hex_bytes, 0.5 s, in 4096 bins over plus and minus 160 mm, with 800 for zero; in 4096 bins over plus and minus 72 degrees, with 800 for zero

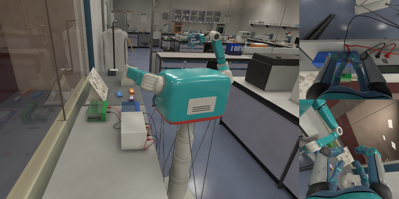R 304 162 1478, -96 21 -19, -25 -32 92, 39, tips 0 -27 123, 26 0 123, 0 26 123, -26 0 123. L 80 672 1394, -31 95 -4, 75 22 -62, 7, tips 0 7 121, 8 0 122, 0 -14 124, -13 0 124. Base. Camera 813, 2 41 91, 100 -5 0

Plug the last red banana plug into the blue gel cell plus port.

8057F77FE800800800AEC8008008008008008008008008008008008007FC8047FD800800800FFF80080080080080080080080080080080080080D7E583D
